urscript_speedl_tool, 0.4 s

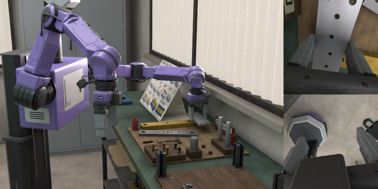R -109 382 1079, 0 100 0, -25 0 -97, 94. L 276 555 1717, 9 100 3, -97 10 -23, 58. Base. Camera 1404, 0 25 97, 100 0 0

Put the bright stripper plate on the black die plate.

speedl(in_tool([0.000, 0.000, 0.000, 0.00, 0.00, 0.00]), a=5) # right
rq_move(0) # right
speedl(in_tool([-0.002, 0.151, -0.058, -0.02, -0.01, -0.02]), a=5) # left
rq_move(124) # left
set_base([0.000, 0.000, 0.000])
